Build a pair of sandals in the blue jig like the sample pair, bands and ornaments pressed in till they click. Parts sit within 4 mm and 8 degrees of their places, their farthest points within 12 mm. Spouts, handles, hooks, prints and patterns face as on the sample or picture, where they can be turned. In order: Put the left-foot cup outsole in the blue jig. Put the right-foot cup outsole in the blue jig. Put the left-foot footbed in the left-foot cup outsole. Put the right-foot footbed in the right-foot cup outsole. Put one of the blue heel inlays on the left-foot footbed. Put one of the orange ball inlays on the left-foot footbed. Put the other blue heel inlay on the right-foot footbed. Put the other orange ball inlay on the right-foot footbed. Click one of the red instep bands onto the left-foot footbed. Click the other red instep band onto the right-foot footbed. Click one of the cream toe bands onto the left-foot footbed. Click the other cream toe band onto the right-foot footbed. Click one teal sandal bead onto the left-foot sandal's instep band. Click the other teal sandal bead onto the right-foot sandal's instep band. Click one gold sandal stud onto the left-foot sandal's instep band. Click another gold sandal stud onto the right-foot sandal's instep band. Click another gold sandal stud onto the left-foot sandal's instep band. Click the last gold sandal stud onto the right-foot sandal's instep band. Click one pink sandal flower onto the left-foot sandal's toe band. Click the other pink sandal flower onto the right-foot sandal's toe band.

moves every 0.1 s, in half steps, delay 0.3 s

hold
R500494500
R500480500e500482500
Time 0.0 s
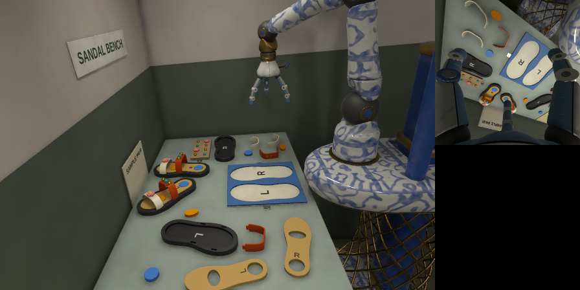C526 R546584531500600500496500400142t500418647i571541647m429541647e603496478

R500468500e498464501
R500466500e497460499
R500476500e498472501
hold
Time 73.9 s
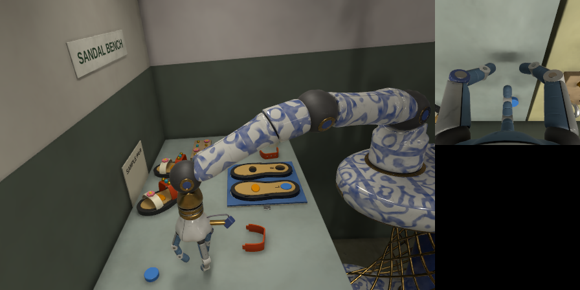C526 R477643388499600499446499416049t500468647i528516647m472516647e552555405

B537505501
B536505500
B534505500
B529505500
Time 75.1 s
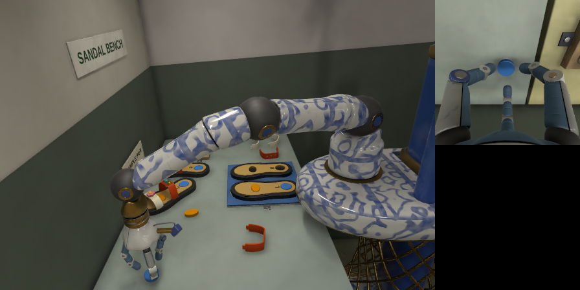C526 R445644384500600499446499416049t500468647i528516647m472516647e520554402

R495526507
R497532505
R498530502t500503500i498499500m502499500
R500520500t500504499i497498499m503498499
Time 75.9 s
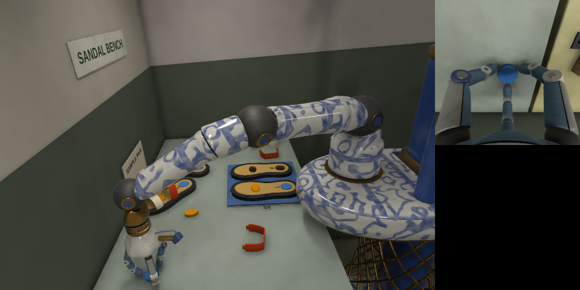C526 R445651385500600499446499416043t500471646i526515646m474515646e519559402

R500500500t500504501i497498501
Rt500505500
Rt500506500i496498500
Rt500503499i497498499m503499500
Rt500505498i493495497m507496498
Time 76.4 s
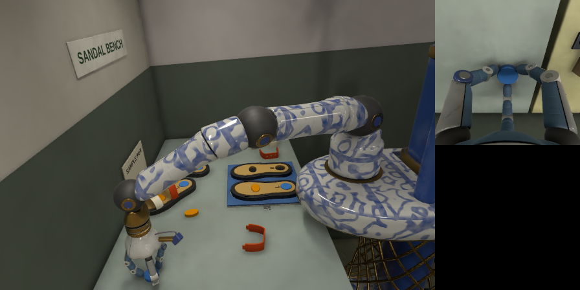C526 R445651385500600499446499416039t500473647i524513647m475514646e519560402

hold
Rt500505497i492494496m507496497
Rt500507497i491494496m508496497
Ri490494496
hold
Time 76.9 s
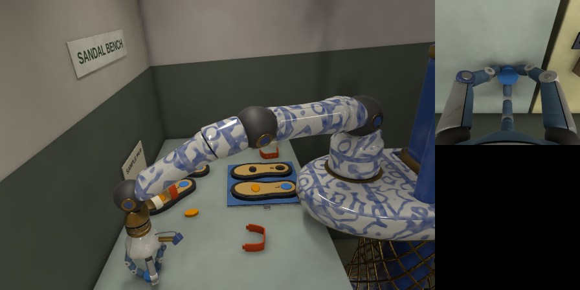C526 R445651385500600499446499416035t500476647i522513647m476514646e519560402

hold
R500494500
R501486504
R513472522
R530464544
R549468564i490493495m509495496
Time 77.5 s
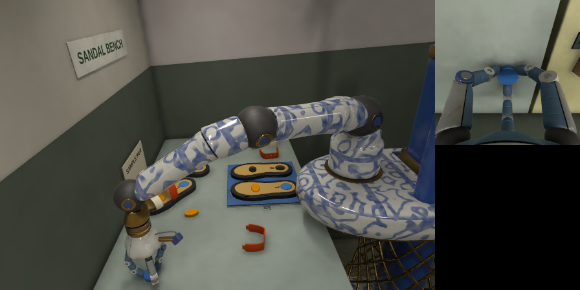C526 R445651385500600499446499416034t500476646i522512646m477513646e519560402

R561480580t500509497i489492495m510495496
R566486588t500510496i487492494m511494495
R567490590m512494496e524432527
R565494592i486492494e522442529
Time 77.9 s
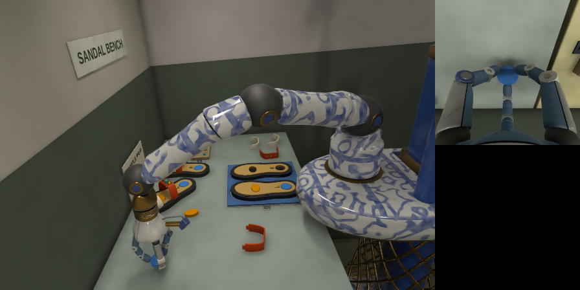C526 R450645393499600499446499416034t500476646i522512646m477513646e523545404

R565494590
R567494590
R567494590
R565494590
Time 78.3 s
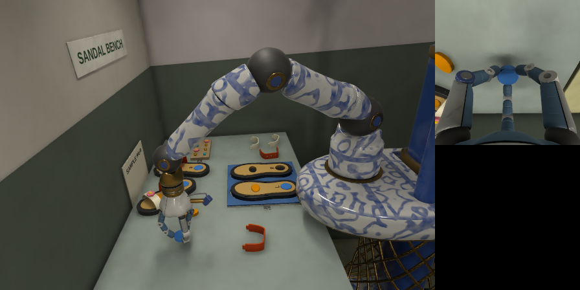C526 R464643413499600499446498416034t500477646i522512646m477513646e528529410

R565492590
R566492588t500508497i489492495m509494496
R566494588t500507498i490493496m508495497e518472546
R564494588
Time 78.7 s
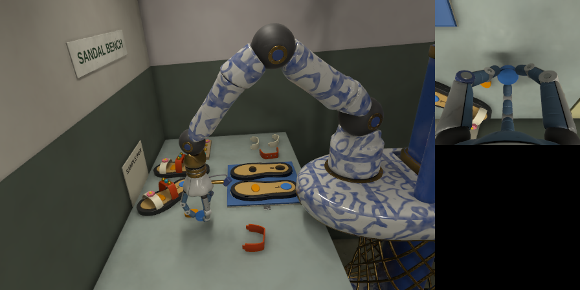C526 R477642430499600499446498416034t500477646i521512646m477513646e532519421

R564494588t500509497i489493495m510495496
R565494590t500508497i490494496m508496497
R567494590t500507497i491494496
R566494588m507496497
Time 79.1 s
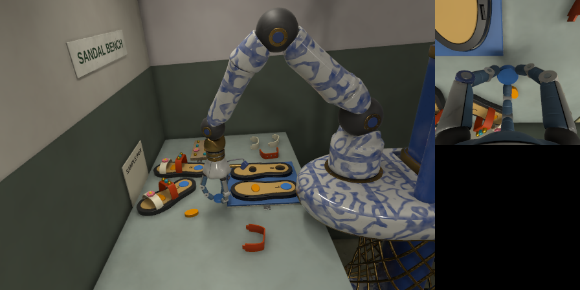C526 R491641449499600499446499416034t500476647i522512646m477513646e537512432

R566494586
R564494588
R564494588e521496548
R564498588e519500548
